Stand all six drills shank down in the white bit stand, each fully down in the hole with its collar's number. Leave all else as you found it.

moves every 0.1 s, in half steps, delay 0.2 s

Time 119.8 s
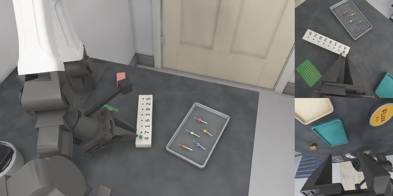C550 R463623287530577556410503544075 L486635334556581516517507402014

hold
L499498497
L500500500500500500500
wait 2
L510484516496494500504
L521472530490488502500
L529468533479476503500
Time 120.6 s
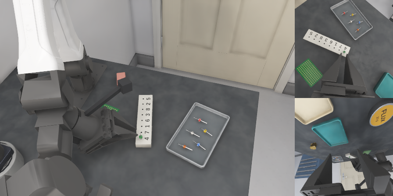C550 R463623287530577556410503544075 L487634334556581516518507402018

L529476529470464504500
L528484524464454505500
L528488520459448507500
L531488514457448507500
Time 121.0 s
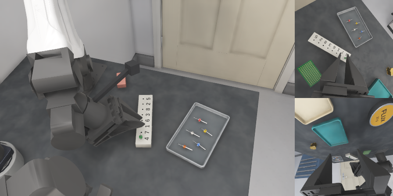C550 R463623287530577556410503544075 L491630340552584513536493407018

L533488511455446506500
L535490510455446506500
L535492510454446505500
L535494510454446505500
